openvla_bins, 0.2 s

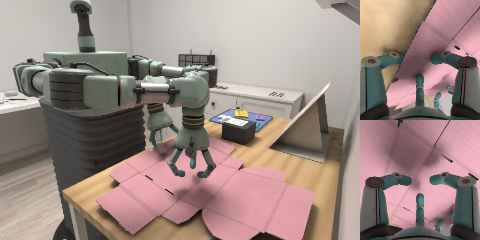R 35 156 619, 0 95 32, -79 -20 58, 43, tips 0 -27 133, 26 15 133, -27 16 134. L -47 114 791, 25 96 13, 91 -28 32, 48, tips 0 32 133, 27 -16 133, -28 -16 132. Base. Camera 396, 1 -94 -33

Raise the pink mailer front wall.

106 130 135 128 128 128 69 128 125 128 124 126 128 131 127 128 128 131 129 128 128 128 86 128 128 128 128 128 128 128 128 128 128 128 128
